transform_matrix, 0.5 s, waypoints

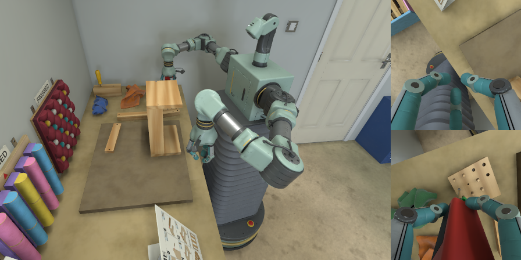R 315 -509 170, -4 -3 -100, 83 56 -5, 34, tips 0 -20 144, 27 9 145, -23 12 145. L 381 275 295, 0 0 -100, 98 -18 0, 18, tips 0 17 146, 15 -9 147, -15 -8 147. Base. Camera 627 822 900, -28 -73 -63, -95 32 6
right matrix: -0.564 0.825 -0.036 0.315 0.826 0.563 -0.029 -0.509 -0.004 -0.046 -0.999 0.170; gripper: 0.034; thumb: 0.000 -0.020 0.144; index: 0.027 0.009 0.145; middle: -0.023 0.012 0.145
left matrix: 0.177 0.984 0.002 0.381 0.984 -0.177 0.000 0.275 0.000 0.002 -1.000 0.295; gripper: 0.018; thumb: 0.000 0.017 0.146; index: 0.015 -0.009 0.147; middle: -0.015 -0.008 0.147
base: 0.000 0.000 0.000

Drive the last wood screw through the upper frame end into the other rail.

right matrix: -0.564 0.825 -0.041 0.315 0.826 0.563 -0.022 -0.509 0.005 -0.046 -0.999 0.164; gripper: 0.019; thumb: 0.000 0.005 0.130; index: -0.021 -0.004 0.110; middle: 0.025 -0.006 0.105
left matrix: 0.171 0.985 -0.002 0.381 0.985 -0.171 -0.007 0.275 -0.007 -0.001 -1.000 0.295; thumb: 0.000 0.017 0.147; index: 0.016 -0.009 0.147
